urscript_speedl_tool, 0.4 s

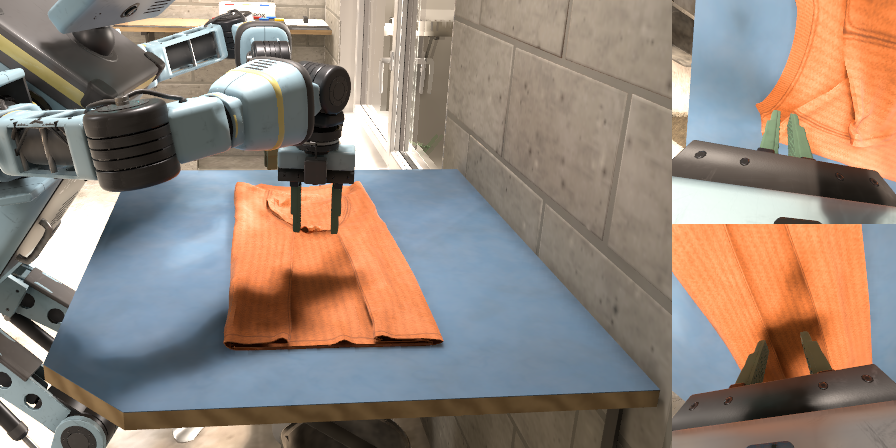R -18 414 1104, 0 100 1, 100 0 -4, 46. L -120 439 1523, 0 100 0, 29 0 -96, 12. Base. Camera 1302, 1 35 94, 100 -3 0

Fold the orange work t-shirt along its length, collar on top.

speedl(in_tool([0.000, 0.000, 0.000, 0.00, 0.00, 0.00]), a=5) # right
rq_move(149) # right
speedl(in_tool([0.000, 0.000, 0.000, 0.00, 0.00, 0.00]), a=5) # left
rq_move(227) # left
set_base([-0.016, 0.108, -0.066])
